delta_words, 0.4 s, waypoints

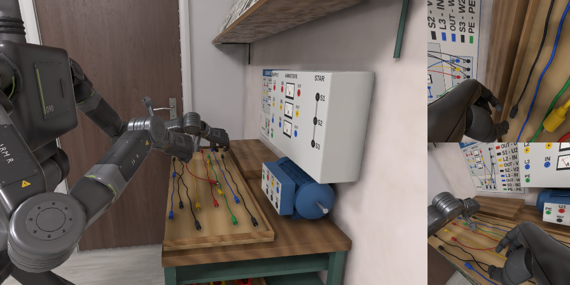R -122 265 804, -27 67 69, 93 0 36, 14, tips 15 27 125, 15 67 125, 6 44 74, -10 40 66, -21 39 60. L 28 364 1145, 7 74 67, -100 5 5, 9, tips 15 -30 124, 16 -64 125, 6 -44 74, -10 -40 66, -22 -39 59. Base. Camera 418, 0 28 96, 100 1 0

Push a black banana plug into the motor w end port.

R right 0 close 1t500500500i500500500m500500500r500500500l501500499 L right 1 down 7 near 6 tipaway 2 cw 17 tipleft 4 close 9t501491498i501508498m500500497r500500497l500499497 B500500500
